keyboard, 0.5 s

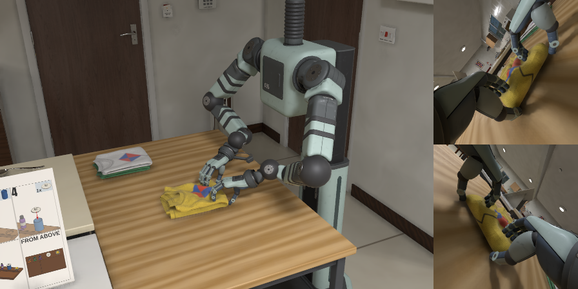R -42 806 1455, -29 90 -32, -61 -43 -67, 46, tips 12 10 105, 17 68 105, 4 69 105, -11 69 102. L -2 807 1349, -42 91 0, 91 42 -3, 46, tips 13 -10 104, 18 -69 105, 3 -69 105, -11 -69 103. Base. Camera 832, -1 41 91, 100 3 0

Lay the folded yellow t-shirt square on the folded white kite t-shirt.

R> a2 f2 thumb 0 0 -1 L> thumb 0 1 1
